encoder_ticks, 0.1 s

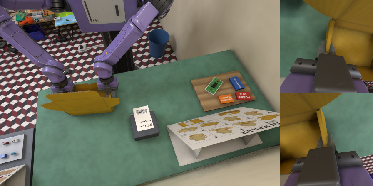R joints 132 36 26 116 -80 -43 79, 508 -224 34, 30 1 -95, 2 -100 0, 13. L joints 121 2 45 98 -65 -53 101, 506 -4 39, 31 1 -95, 1 -100 0, 13. Torso joints 697. Camera 873 140 779, -46 1 -89, 6 100 -2
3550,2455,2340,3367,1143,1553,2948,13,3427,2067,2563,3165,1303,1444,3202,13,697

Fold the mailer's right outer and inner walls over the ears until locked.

3536,2424,2358,3351,1148,1557,2970,0,3428,2089,2554,3174,1295,1454,3183,0,697
